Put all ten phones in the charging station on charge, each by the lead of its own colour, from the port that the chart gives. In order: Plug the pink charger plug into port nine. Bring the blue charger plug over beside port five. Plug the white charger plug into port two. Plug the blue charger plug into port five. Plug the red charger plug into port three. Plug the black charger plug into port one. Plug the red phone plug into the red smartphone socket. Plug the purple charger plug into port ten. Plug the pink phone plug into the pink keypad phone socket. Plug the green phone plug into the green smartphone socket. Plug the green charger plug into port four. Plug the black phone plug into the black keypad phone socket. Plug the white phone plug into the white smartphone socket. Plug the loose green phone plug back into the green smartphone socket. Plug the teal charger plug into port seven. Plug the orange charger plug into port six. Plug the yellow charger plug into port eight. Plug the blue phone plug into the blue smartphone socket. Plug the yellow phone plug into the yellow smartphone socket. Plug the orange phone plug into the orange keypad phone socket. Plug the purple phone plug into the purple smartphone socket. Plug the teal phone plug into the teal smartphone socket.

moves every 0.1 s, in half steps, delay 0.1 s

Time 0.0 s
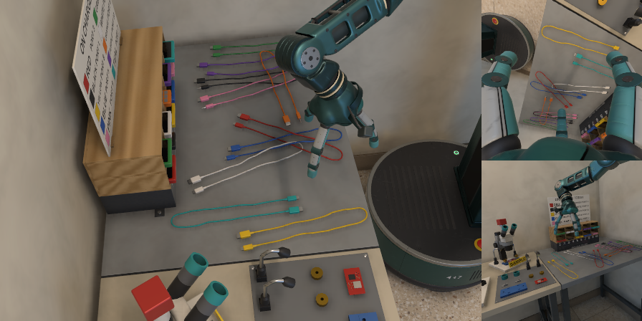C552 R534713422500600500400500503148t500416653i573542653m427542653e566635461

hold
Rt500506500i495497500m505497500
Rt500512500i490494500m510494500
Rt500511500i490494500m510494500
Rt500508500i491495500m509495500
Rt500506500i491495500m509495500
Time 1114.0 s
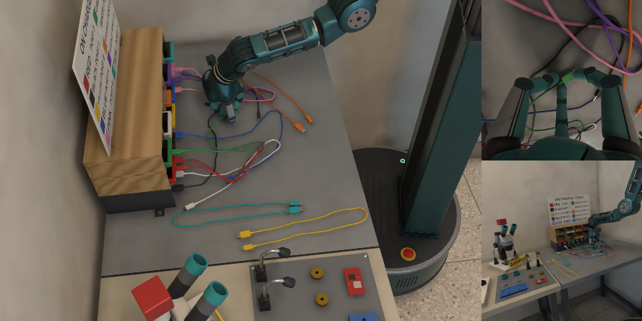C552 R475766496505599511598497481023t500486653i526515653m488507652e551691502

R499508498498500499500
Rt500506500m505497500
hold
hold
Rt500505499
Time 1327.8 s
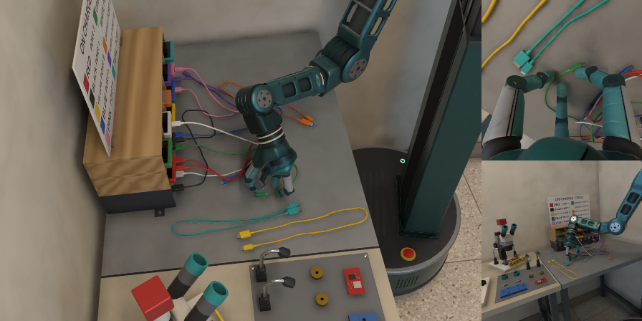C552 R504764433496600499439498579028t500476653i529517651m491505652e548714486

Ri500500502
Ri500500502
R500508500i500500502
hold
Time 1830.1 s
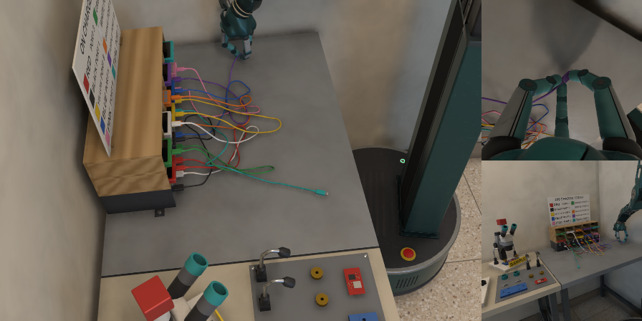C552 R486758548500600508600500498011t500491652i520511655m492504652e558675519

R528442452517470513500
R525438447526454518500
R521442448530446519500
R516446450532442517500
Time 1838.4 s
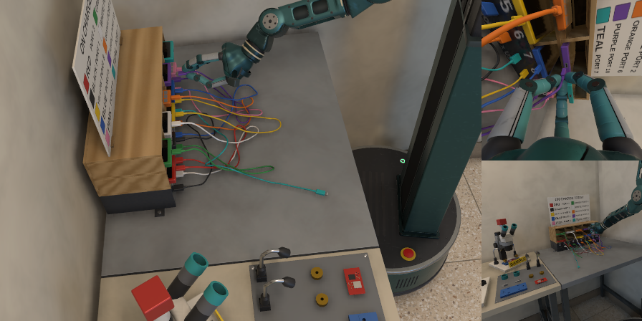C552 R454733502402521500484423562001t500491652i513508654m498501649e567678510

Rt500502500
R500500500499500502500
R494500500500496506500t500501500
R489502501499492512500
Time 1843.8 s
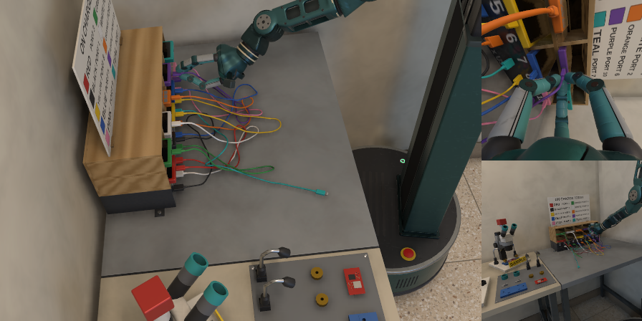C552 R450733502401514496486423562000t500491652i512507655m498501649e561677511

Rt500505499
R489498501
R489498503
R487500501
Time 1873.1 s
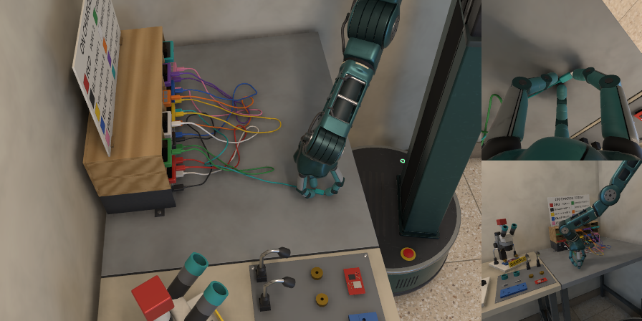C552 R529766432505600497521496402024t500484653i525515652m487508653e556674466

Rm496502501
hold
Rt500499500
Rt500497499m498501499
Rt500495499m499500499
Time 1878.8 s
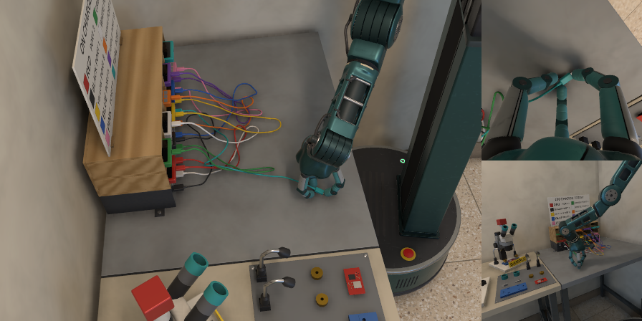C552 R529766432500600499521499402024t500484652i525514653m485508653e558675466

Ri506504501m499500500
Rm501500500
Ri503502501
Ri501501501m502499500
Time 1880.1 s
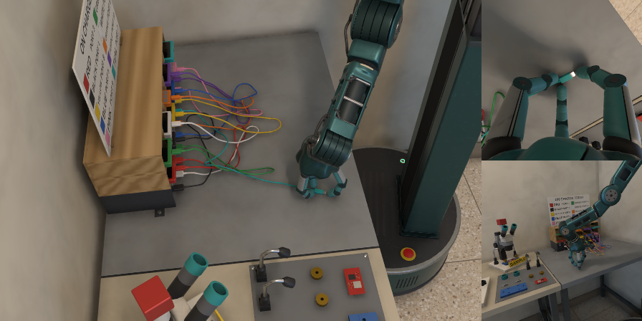C552 R529766432500600499521499402029t500484652i532518652m485508651e558675466

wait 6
R502496501
R500486500501500498500
R488464490497498489500i497498500m501499501
R478448483495498480500
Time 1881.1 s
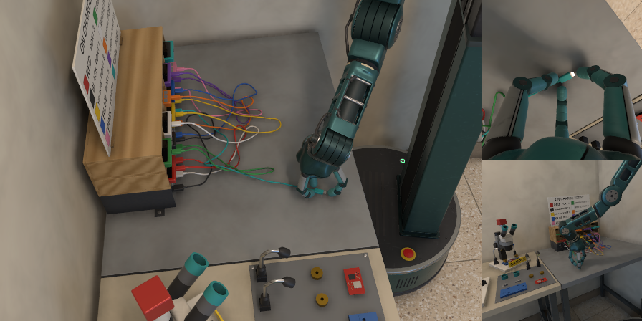C552 R529764431501600499521499402030t500484652i532518652m485509652e557676467

R480462488496500484500
hold
R502500501501500498500
hold
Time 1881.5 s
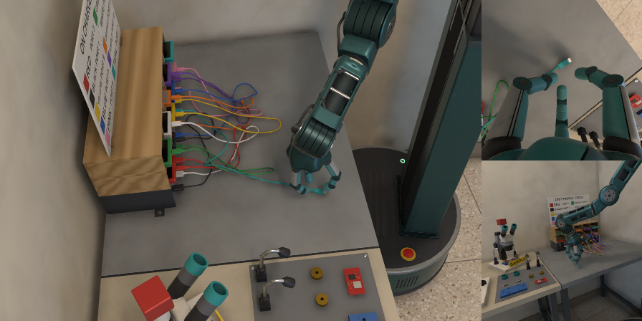C552 R526758429510599497521495402027t500484652i529517652m486508652e554674467

hold
hold
hold
hold
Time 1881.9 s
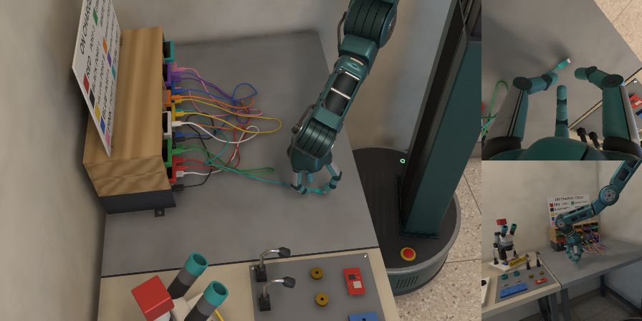C552 R527758429510599497521495402027t500484652i529517652m486508652e554674467

hold
Ri498499500
hold
hold
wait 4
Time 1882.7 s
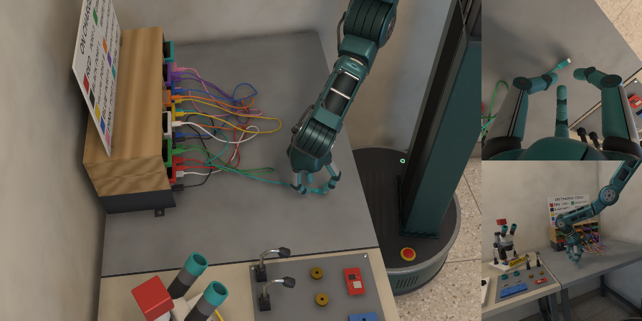C552 R527758429510599497521495402025t500484652i527515652m486508652e554674467

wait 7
R503510505501500502500
R506520510505500504500
R509524513507498506500
R507522510505498505500
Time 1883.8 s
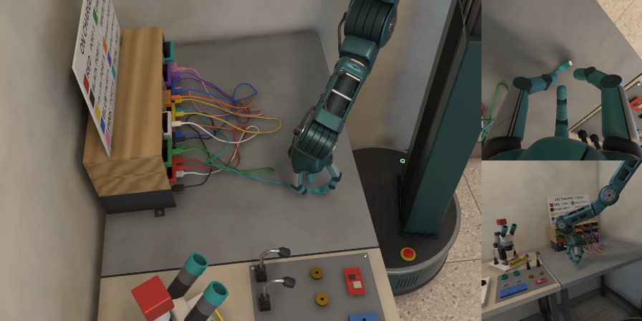C552 R527761431508600499522497402025t500484652i527515652m486508652e555674466

R506520508504500507500
R503516503502500507500
R502514501501500504500
R500510500501500502500
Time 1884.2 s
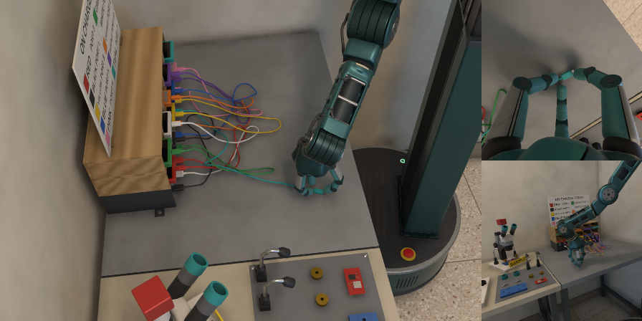C552 R528765432504600502522501402025t500484652i527515652m486508652e555673464

R500506500
R500504500
hold
Ri500500501
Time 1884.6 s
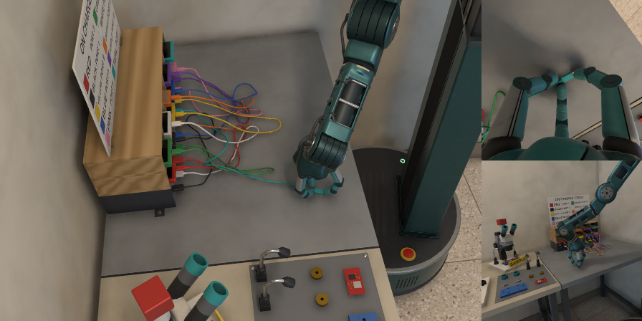C552 R528766432503600502522501403025t500484652i527516652m486508652e555671462

hold
Ri500500501
hold
hold
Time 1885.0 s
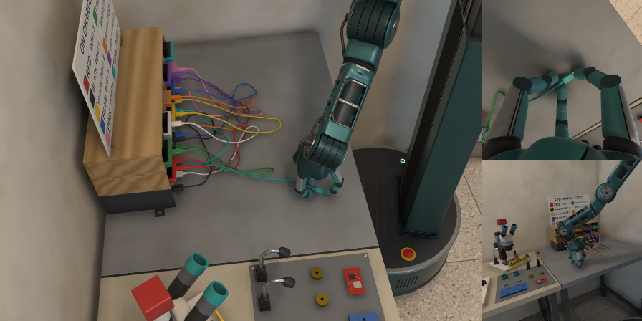C552 R528766432503600502522501402025t500484652i527516653m486508652e555671462

R499502502i499500499
hold
Ri499499498
Rm499501501
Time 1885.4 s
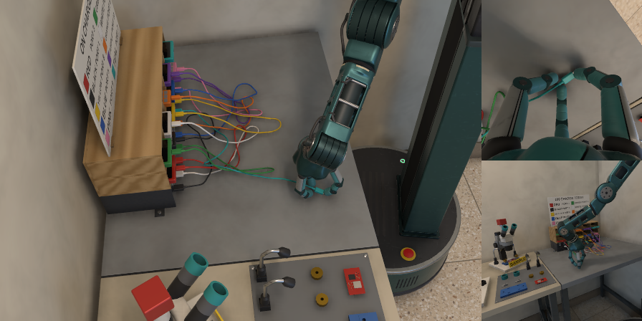C552 R528766432503600502522501403025t500484652i527515652m487508652e555671462

hold
Ri501500501
Rm498501501
Ri500500501m497502501
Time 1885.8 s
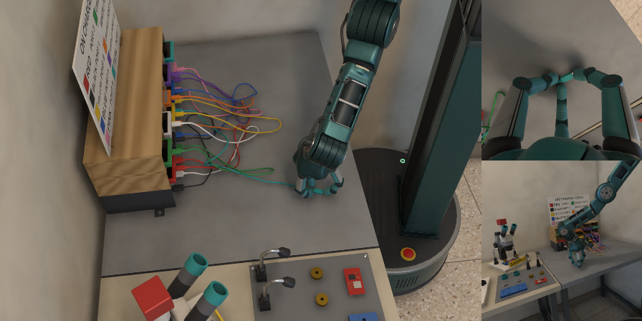C552 R528766432503600502522501403025t500484652i527515652m487508652e555671462

Ri499500502m497502502
hold
hold
Ri499500500
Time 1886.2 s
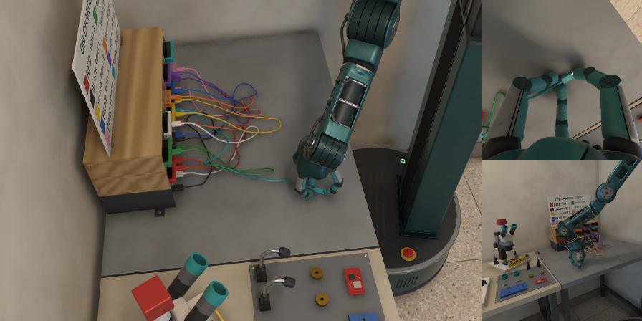C552 R528766432503600502522501403025t500484652i527515654m486508653e555671462

Ri500500498
Ri502501498m496502501
Ri503502499
Ri501501500
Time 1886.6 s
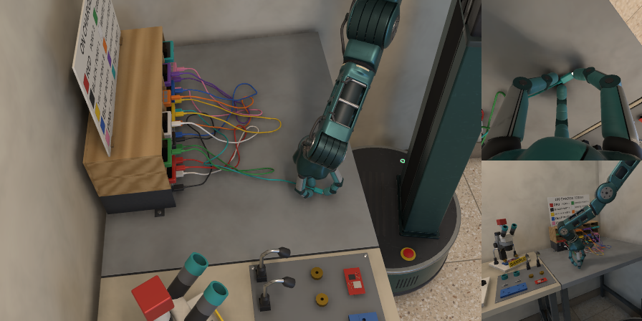C552 R528766432503600502522501403025t500484652i527516652m486508652e555671462

hold
hold
Ri499499500m497502502
hold
R498502501m498501502
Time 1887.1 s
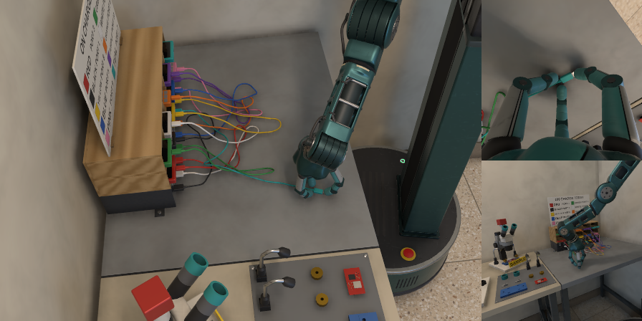C552 R528766432503600502522501403026t500484652i527516652m486508652e555671462

Rm499501502
R498504501
hold
Rm496502502
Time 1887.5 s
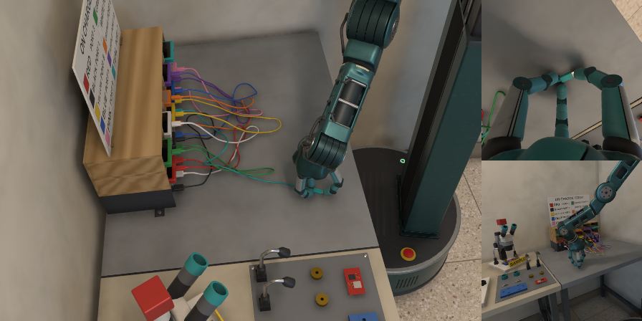C552 R528766432503600502522501403024t500484652i527516652m488507652e554671462

Ri500500501m494503502
hold
Ri499499501
R499504502i498499501m493504502
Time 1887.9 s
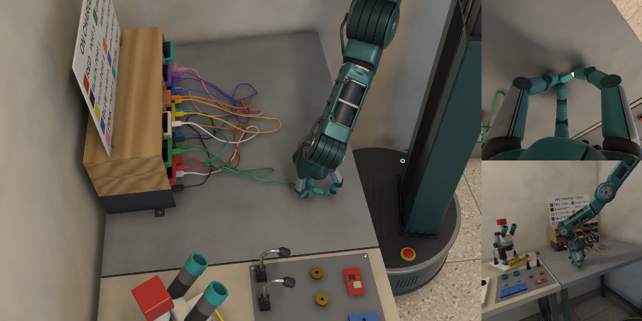C552 R528766432503600502522501403025t500484652i527516653m487508652e554671462

hold
Ri498499500m493504503
Rm495503502
Rm498501502
Rm500500501
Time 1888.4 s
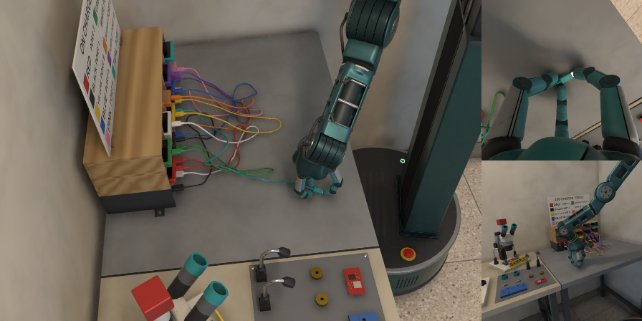C552 R528766432503600502522501402025t500484652i526515653m486508652e554671462

R499502502m501499501
R499498504
R499494504
R497494503
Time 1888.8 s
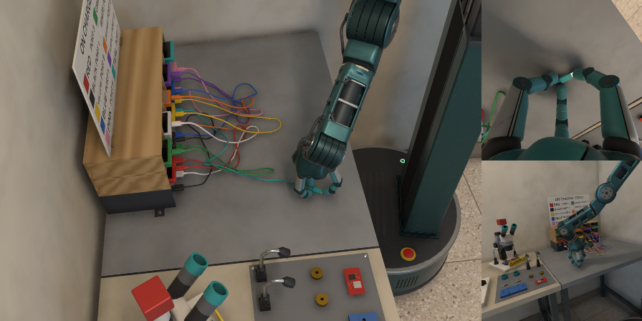C552 R528766432503600502522501403024t500484652i525515653m486508653e555672463

hold
hold
R498502499
R498504499
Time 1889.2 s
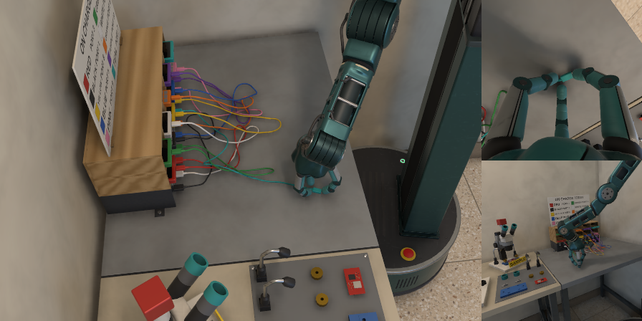C552 R527766432503600502522501403024t500484652i525515653m486508653e555672463

R498504499
R500506500
hold
R501504502
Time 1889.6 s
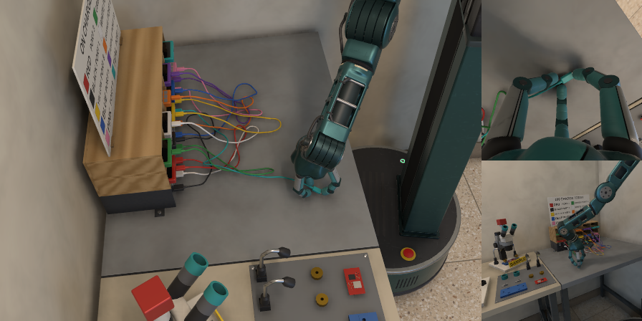C552 R527766432503600502522501402024t500484652i525515653m487507653e554671462

hold
Rm499501501
hold
Ri499499499
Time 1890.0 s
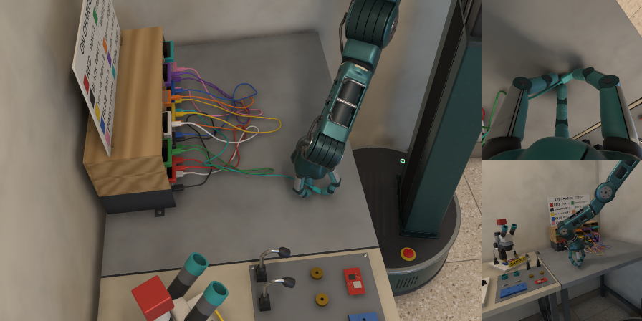C552 R527766432503600502522501402023t500484652i526515653m487507652e554671462

Rm498501501
Ri500499500
Ri499500500m500500501
hold
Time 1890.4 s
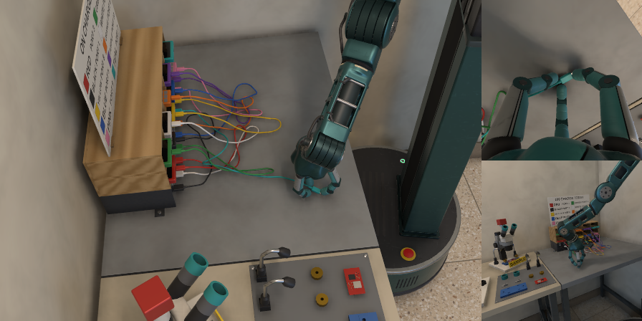C552 R527766432503600502522501402023t500484652i525514652m487507652e554671462

hold
R501504502499500496500
R501506502498500493500
R503506503500500494500
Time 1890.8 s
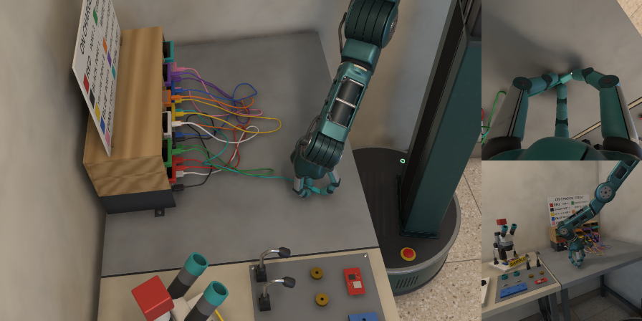C552 R527766432504600501522500402022t500484652i524514652m488507652e553671462

Rm498501501
Rm499501501
Rt500500501
hold
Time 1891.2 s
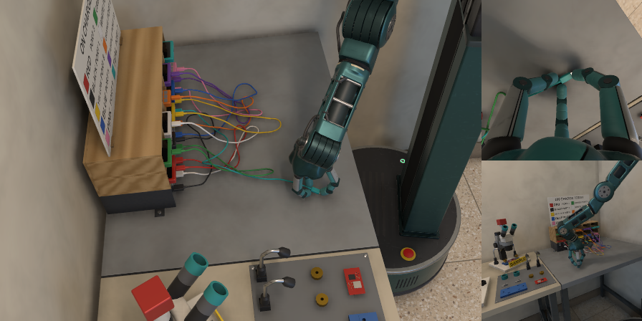C552 R527766432505600501522500402021t500484652i524514652m489507652e553670461

hold
hold
Rt500499501
Rt500498500
hold
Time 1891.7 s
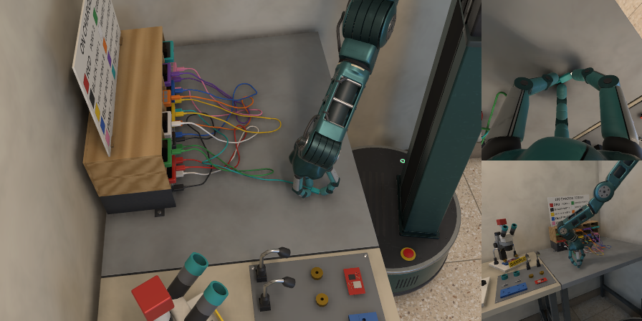C552 R527766432505600501522500402021t500485653i524514652m488507652e553670461

hold
Rt500500501
hold
hold
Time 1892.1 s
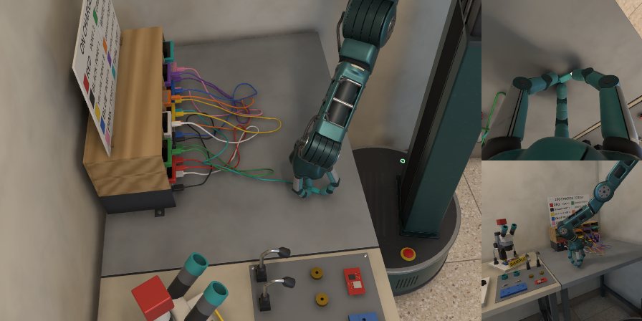C552 R527766432505600501522500402021t500484653i524514652m489507652e553670461

R503498503
R501484502499502498500t500499500
R488456497495510495500
R479432494491518493500
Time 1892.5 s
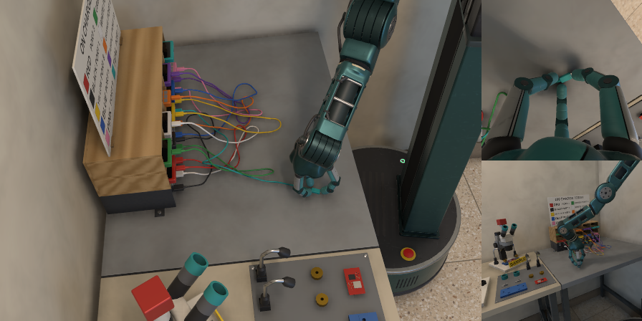C552 R527764432507600500521499402022t500484653i524514652m488507653e554674466

R483440495493514494500
R494462500
R500482500
hold
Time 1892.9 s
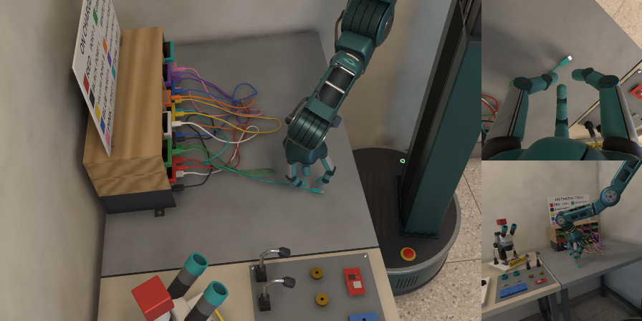C552 R524753431510599496513495401022t500484653i524514652m488507653e554676470

hold
hold
hold
R498508499e499508498
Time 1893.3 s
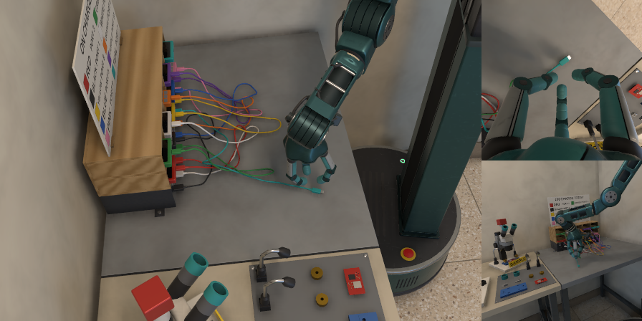C552 R524753431510599496513495401022t500484653i524514652m488507653e554676470

R498520499e499520498
R500526500e500526500
R500518500e500520500
hold
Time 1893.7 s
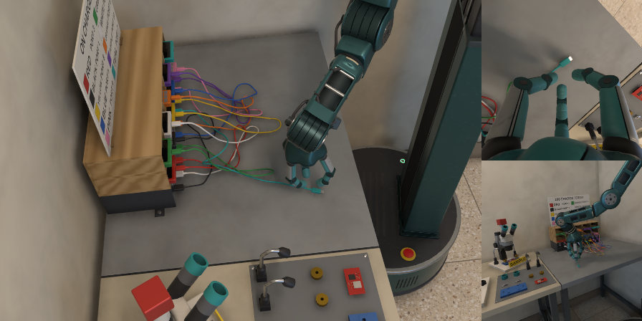C552 R524757431510599496513495401022t500484653i524514652m488507653e554680470

hold
hold
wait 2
Ri503502500
hold
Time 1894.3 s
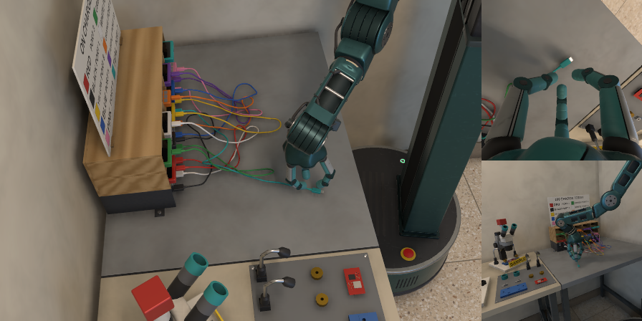C552 R524757431510599496513495401023t500484653i525514652m488507653e554680470

hold
hold
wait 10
R505512504501498504500
R511522505504494507500
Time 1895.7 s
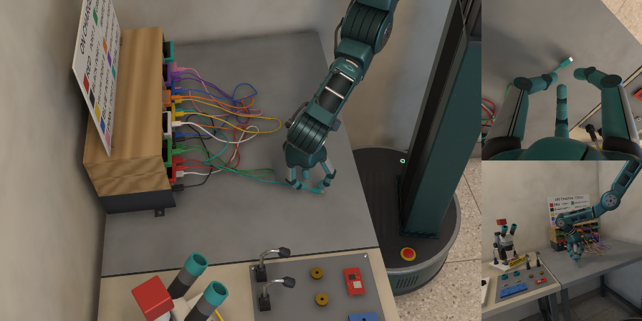C552 R524757431509599496513495401025t500484653i527516652m488507653e554680470

R514528508504492509500
R513526506504492509500
R507524504504496509500
R502516501502498509500
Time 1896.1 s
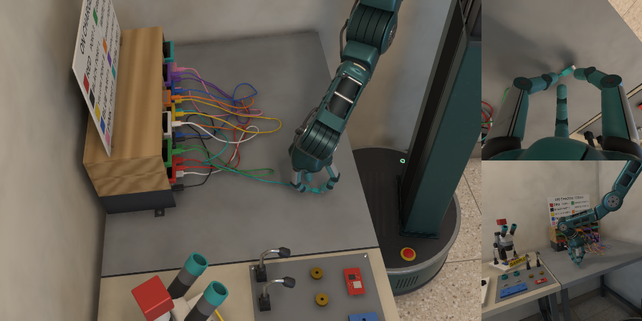C552 R527763433503600500519499402025t500484653i527516652m488507653e557681469

R500512500
R500510500
R501506498
R500504500
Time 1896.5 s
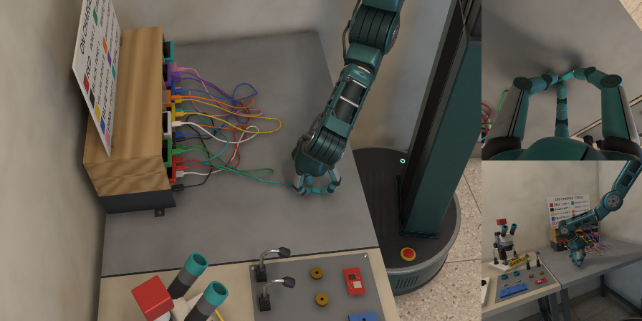C552 R527766433500600500519500402025t500484653i527516652m488507653e558681469

R500504500i499499500
hold
hold
hold
